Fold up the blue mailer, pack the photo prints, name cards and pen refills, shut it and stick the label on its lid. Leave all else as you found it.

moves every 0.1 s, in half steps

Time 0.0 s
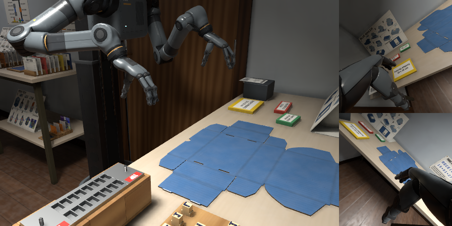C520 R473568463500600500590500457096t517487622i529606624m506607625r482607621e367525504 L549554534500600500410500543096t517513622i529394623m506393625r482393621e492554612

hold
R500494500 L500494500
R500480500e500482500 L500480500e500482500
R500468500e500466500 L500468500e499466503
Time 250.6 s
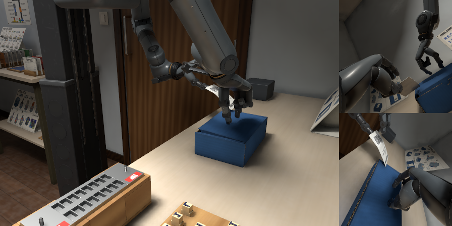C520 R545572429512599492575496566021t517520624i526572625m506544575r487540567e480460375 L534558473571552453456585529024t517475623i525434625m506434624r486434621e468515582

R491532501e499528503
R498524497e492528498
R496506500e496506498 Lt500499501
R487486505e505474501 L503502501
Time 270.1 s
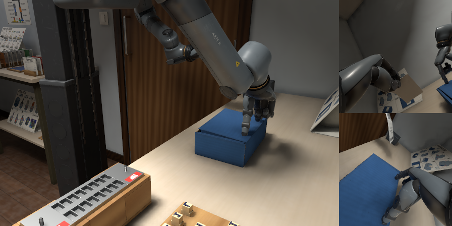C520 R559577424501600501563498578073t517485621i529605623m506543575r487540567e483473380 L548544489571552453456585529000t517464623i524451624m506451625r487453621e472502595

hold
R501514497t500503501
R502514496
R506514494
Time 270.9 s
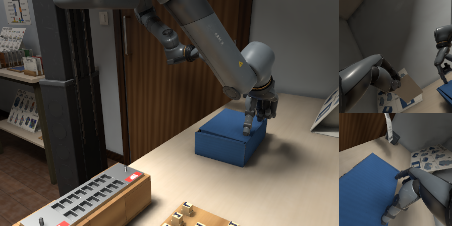C520 R560577424500600502563499578073t519485621i529606623m506543575r487540567e484473381 L548544489571552453456585529000t517464623i524451624m506451625r487453621e472502595

Ri499494502
Rt497506502i499492503
Ri499490503
Rt497507501i499489503
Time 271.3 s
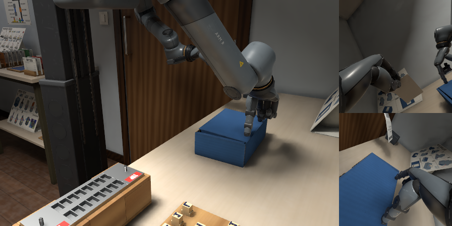C520 R561577424500600502563499578072t517486621i529605624m506543575r487540567e484473381 L548544489571552453456585529000t517464623i524451624m506451625r487453621e472502595

Ri499489502
R501516495i499488503
R499522494t499505502
R499524494i499488503
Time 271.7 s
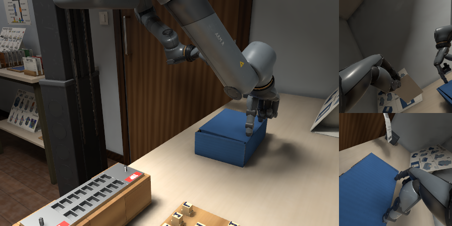C520 R561577424501600502563498578069t516488622i529601625m506543575r487540567e484474381 L548544489571552453456585529000t517464623i524451624m506451625r487453621e472502595

hold
R501524490t500504501
R503524489
R505524488
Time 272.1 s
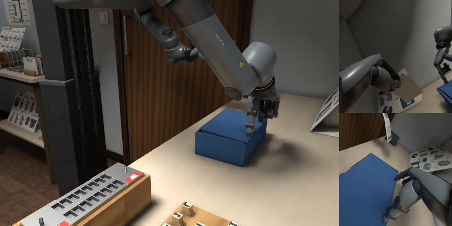C520 R562577424501600503563497578068t516487622i528600625m506543575r487540567e484474382 L548544489571552453456585529000t517464623i524451624m506451625r487453621e472502595

R506524487t501504501
hold
hold
hold
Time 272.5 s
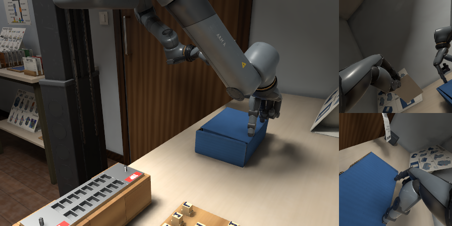C520 R562577423501600503562497578069t516487621i528600625m506543575r487540567e484475382 L548544489571552453456585529000t517464623i524451624m506451625r487453621e472502595

hold
Rt501505502
hold
hold
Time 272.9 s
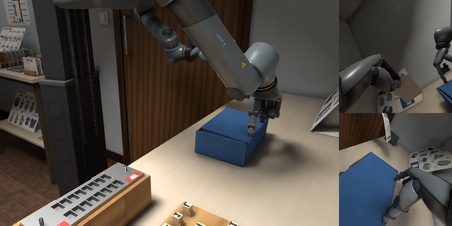C520 R562577423501600503562497578068t517487622i528600625m506543575r487540567e484475382 L548544489571552453456585529000t517464623i524451624m506451625r487453621e472502595

hold
R500524488
R504524486
R508524486
R508524486
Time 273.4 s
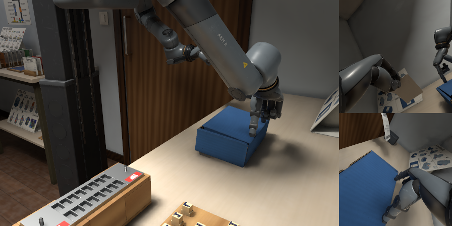C520 R563577423501600503562497578068t517488622i528600625m506543575r487540567e485475383 L548544489571552453456585529000t517464623i524451624m506451625r487453621e472502595

R509524483
R509526483
R508526486
R505526488
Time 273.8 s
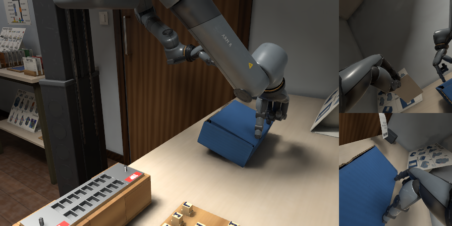C520 R566577421501600503563497578068t517488622i528600625m506543575r487540567e486476384 L548544489571552453456585529000t517464623i524451624m506451625r487453621e472502595

R501524490t501503501
hold
hold
hold
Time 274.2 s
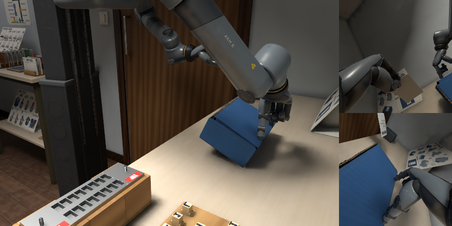C520 R568577420501600502563498577068t516488622i528600625m506543575r487540567e486477385 L549544489571552453456585529000t517464623i524451624m506451625r487453621e472502595

R496522493t502502501
R501524490
R503524489
R503524489
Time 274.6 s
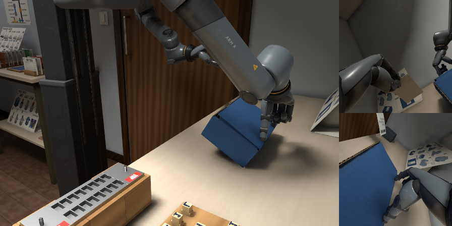C520 R569578419501600502563498577067t516488622i528600625m506543575r487540567e487478387 L549544489571552453456585529000t517464623i524451624m506451625r487453621e472502595

R503524489
R502524492t502501501
R500522493t502501500
R498520497t502500500
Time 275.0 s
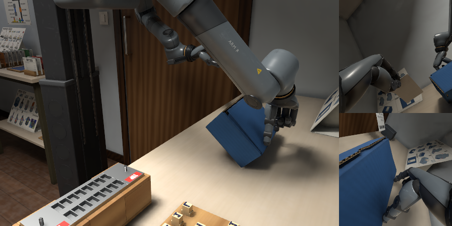C520 R571581417500600502563499577064t517488622i528594627m506543575r487540567e488481389 L549544489571553454456585529000t517464623i524451624m506451625r487453621e472502595

R501510497i500497500
Rt501500500i500507499
Rt499499500i501513498
R501500502i501512497
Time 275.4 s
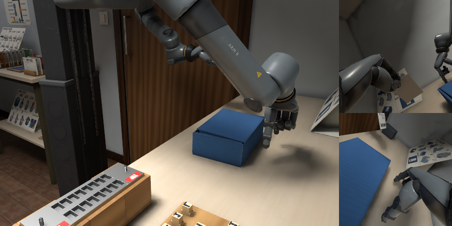C520 R571582416500600501563499578067t518488622i528599626m506543575r487540567e488482390 L549544489571553453456585529000t517464623i524451624m506451625r487453621e472502595

hold
hold
R495456503
R484420509
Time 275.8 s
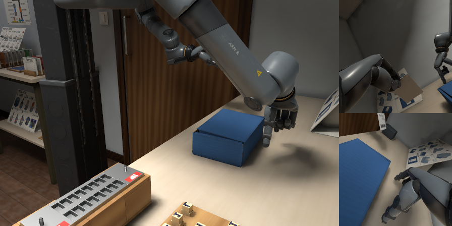C520 R571581417500600501563499578069t517487622i529602625m506543575r487540567e488479388 L549544489571553454456585529000t517464623i524451624m506451625r487453621e472502595

R457430522
R425468543
R412488555
R410498556500498500500
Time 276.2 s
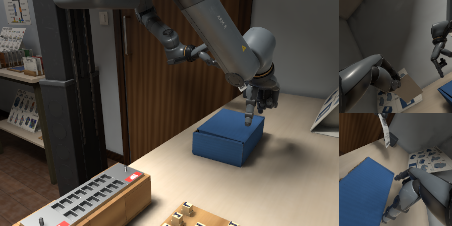C520 R558569425501600501563499578069t517487622i529603625m506543575r487540567e482466377 L549544489571552453456585529000t517464623i524451624m506451625r487453621e472502595

R408502557
R412504555
R426518547
R444532535501498502500
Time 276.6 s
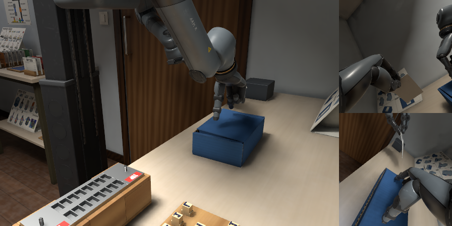C520 R541570435501600500562499578069t517487622i529603625m506543575r487540567e477464373 L549544489571553453456585529000t517464623i524451624m506451625r487453621e472502595

R468534521
R486528508
R495524503i500503499
R492528502
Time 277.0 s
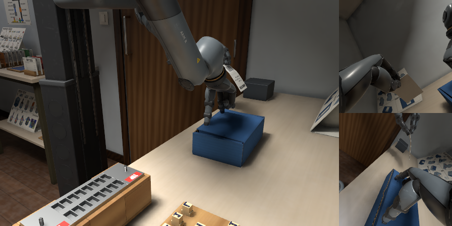C520 R535575439501600501562498578071t517486622i529603625m506543575r487540567e475468373 L549544489571553454456585529000t517464623i524451624m506451625r487453621e472502595

R492528502i500503499
R494528501i500504499
hold
Ri501505499
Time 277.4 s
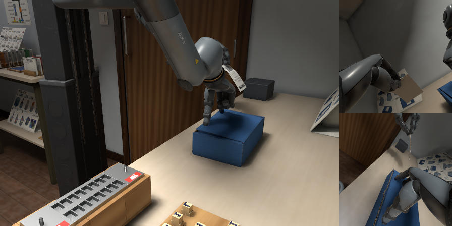C520 R535575439502600502562498578071t516486621i529603625m506543575r487540567e475469373 L548544489571552453456585529000t517464623i524451624m506451625r487453621e472502595

R497522499t501502501
R504492495t501503501i501505498
R518462487
R549460469i500501500 L503500501
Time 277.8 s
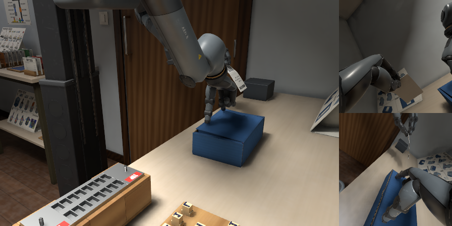C520 R537572438500600501562499579071t517488622i529608622m506543575r487540567e476464373 L549544489571553454456585529000t517464623i524451624m506451625r487453621e472503595

R570480453499500498500t500499500i500498501
R578496448i500497501
R583498448
R585500447e523526524
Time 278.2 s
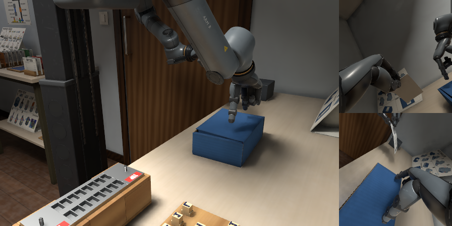C520 R553569428501600501562499579071t517487622i529605624m506543575r487540567e481464376 L549544489571553454456585529000t517464623i524451624m506451625r487453621e472502595

R581506449499500498500e523532528
R573524454e526548538
R561544462
R540570473
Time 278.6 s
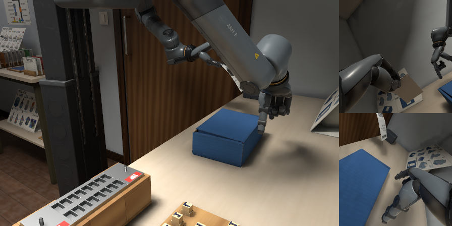C520 R568574418501600501562499579071t517487622i529605623m506543575r487540567e486475384 L549544489571553454456585529000t517464623i524451624m506451625r487453621e472502595

R525580483
R510556494
L500500500
hold
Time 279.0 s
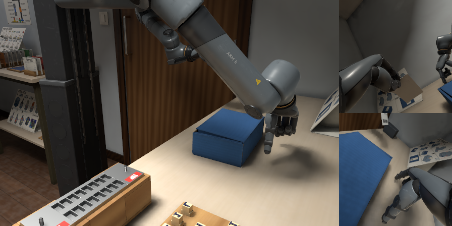C520 R572586416501600501562499579071t517487622i529606623m506543575r487540567e487487393 L549544489571553454456585529000t517464623i524451624m506451625r487453621e472502595

R499500498499500498500
hold
hold
hold
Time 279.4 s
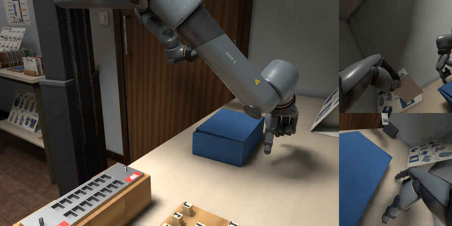C520 R572586415502600500562498579071t517487622i529606623m506543575r487540567e487487393 L549544489571553454456585529000t517464623i524451624m506451625r487453621e472502595

hold
R458502527e476484458
R417502552e452478428
R401498561e444484431
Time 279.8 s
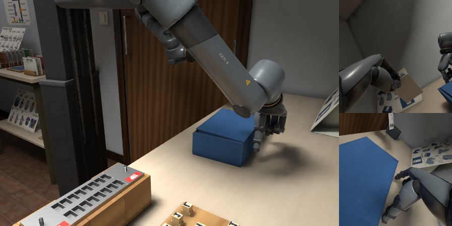C520 R566586419502600500562499579071t517487622i529606623m506543575r487540567e482484385 L549545489571553453456585529000t517464623i524451624m506451625r487453621e472502595

R414496554e454492453
R443498537e472496475
R476500518t500499500
hold
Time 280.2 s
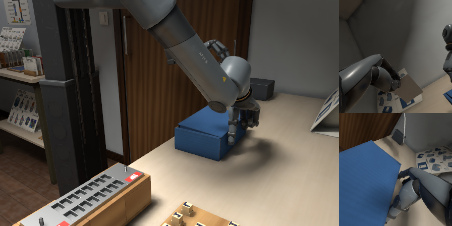C520 R551586429503600500562498578071t517487622i529606623m506543575r487540567e476483379 L549544489571553453456585529000t517464623i524451624m506451625r487453621e472502595

R498502501
hold
Rt501500500
hold
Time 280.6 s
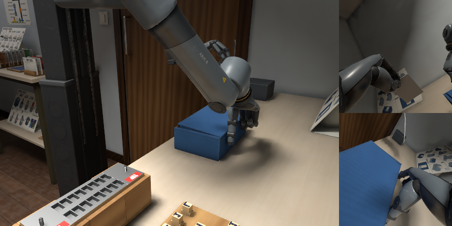C520 R551586429502600500562498579071t517487622i529606623m506543575r487540567e476483379 L549544489571553454456585529000t517464623i524451624m506451625r487453621e472502595

R502486499i500499500
R505448497
R502418499
R477422513i500501500
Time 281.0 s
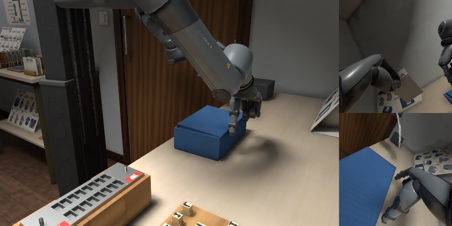C520 R551576429502600500562498579071t517487622i529605623m506543575r487540567e476474376 L549544489571553454456585529000t517464623i524451624m506451625r487453621e472502595

R452446530501502502500
R432472546
R421492555501502502500
R416500558501502502500
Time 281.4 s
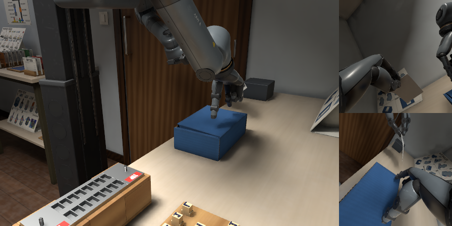C520 R540569436502600500563498578071t517487622i529606623m506543575r487540567e475463372 L549544489571553453456585529000t517464623i524451624m506451625r487453621e472502595

R420506553501502502500
R439524542501502502500
R460536527
R479534512
